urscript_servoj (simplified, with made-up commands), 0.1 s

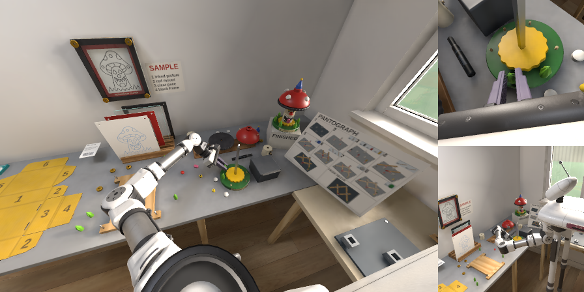R joints -40 73 92 87 63 73 76, 724 -188 807, -31 -64 -70, -90 43 0, 16. Torso joints 620. Base. Head -16 43. Camera 249 -22 1418, 71 -20 -68, -27 -96 0
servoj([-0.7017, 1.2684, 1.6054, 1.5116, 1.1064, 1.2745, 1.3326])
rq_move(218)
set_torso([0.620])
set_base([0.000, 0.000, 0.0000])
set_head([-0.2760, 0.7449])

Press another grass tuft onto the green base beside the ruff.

servoj([-0.6963, 1.2629, 1.6159, 1.5029, 1.1174, 1.2706, 1.3362])
rq_move(255)
set_base([0.000, 0.000, -0.0002])
